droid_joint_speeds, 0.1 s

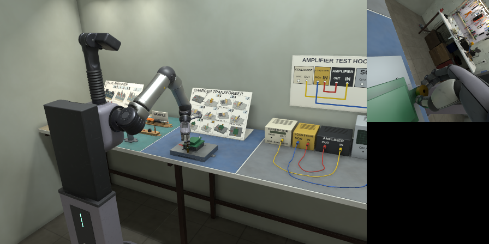R joints 130 10 5 95 -27 -73 170, 412 -232 86, -1 1 -100, -90 -43 0, 21, tips 11 21 104, 20 54 105, 5 55 105, -9 36 47. Torso joints 752. Base. Camera -867 -1021 766, 79 50 -35, 51 -86 -6

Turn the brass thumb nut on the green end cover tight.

[0.37, -0.40, -0.01, 0.81, -1.01, 0.83, -0.81, 0.67, -0.002, -0.010, 0.002, 0.000, 0.000, 0.000, 0.000, 0.009, -0.001, 0.000, 0.000, 0.000, 0.000, 0.000, 0.000, 0.00]
